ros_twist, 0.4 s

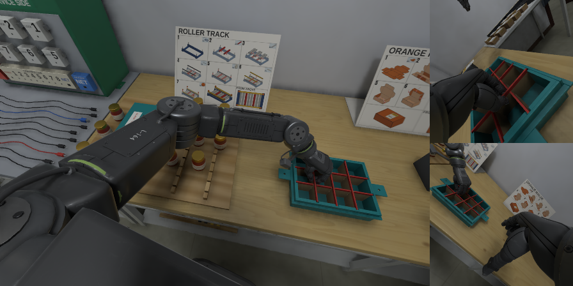R 356 -423 243, 0 0 -100, 97 25 0, 81, tips 13 -10 103, 18 89 104, 3 90 105, -11 90 102, -24 88 86. L 491 -149 49, -1 -15 -99, 3 99 -15, 0, tips 13 -34 103, 19 -44 105, 5 -41 105, -9 -36 47, -19 -36 43. Base. Head 23 52. Camera 122 27 583, 56 24 -79, 39 -92 0

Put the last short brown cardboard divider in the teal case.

right_twist: {linear: {x: 0.000, y: 0.000, z: 0.000}, angular: {x: 0.00, y: 0.00, z: 0.00}}
right_gripper: {position: 0.081}
right_thumb: {thumb_x: 0.000, thumb_y: 0.000, thumb_z: 0.000}
right_index: {index_x: 0.000, index_y: 0.000, index_z: 0.000}
right_middle: {middle_x: 0.000, middle_y: 0.000, middle_z: 0.000}
right_ring: {ring_x: 0.000, ring_y: 0.000, ring_z: 0.000}
right_little: {little_x: 0.000, little_y: 0.000, little_z: 0.000}
left_twist: {linear: {x: 0.000, y: 0.000, z: -0.001}, angular: {x: 0.00, y: 0.00, z: 0.00}}
left_gripper: {position: 0.000}
left_thumb: {thumb_x: -0.007, thumb_y: 0.018, thumb_z: 0.031}
left_index: {index_x: 0.002, index_y: -0.013, index_z: 0.011}
left_middle: {middle_x: 0.000, middle_y: -0.012, middle_z: 0.016}
left_ring: {ring_x: 0.000, ring_y: 0.000, ring_z: 0.000}
left_little: {little_x: 0.000, little_y: 0.000, little_z: 0.000}
cmd_vel: {linear: {x: 0.000, y: 0.000}, angular: {z: 0.000}}
head: {pan: 0.00, tilt: 0.00}
